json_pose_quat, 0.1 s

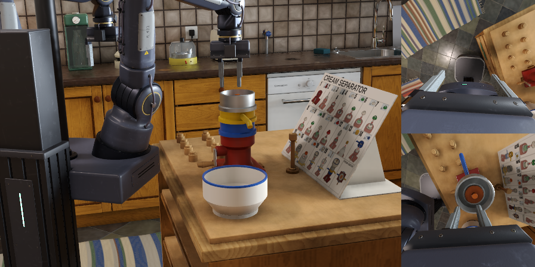R 226 -424 1071, 0 0 -100, 26 -97 0, 38. L 374 50 1107, 0 0 -100, 0 -100 0, 110. Base. Camera -1249 -820 1328, 92 31 -26, 31 -95 -4
{"right": {"position": [0.226, -0.424, 1.071], "rotation": [0.000, -0.991, -0.131, 0.002], "gripper": 0.038}, "left": {"position": [0.374, 0.050, 1.107], "rotation": [0.001, -1.000, 0.000, 0.001], "gripper": 0.110}, "base": [0.000, 0.000, 0.000]}

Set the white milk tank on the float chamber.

{"right": {"position": [0.228, -0.423, 1.071]}, "left": {"position": [0.375, 0.051, 1.106], "rotation": [0.000, -1.000, 0.000, 0.002]}, "base": [-0.006, -0.003, 0.000]}
